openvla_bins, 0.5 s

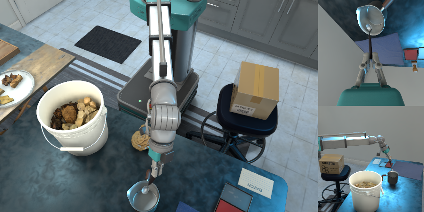R -7 203 716, -12 88 46, 78 -21 59, 4. Camera 925, 1 -60 -80

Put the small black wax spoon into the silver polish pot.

128 151 159 124 127 129 0
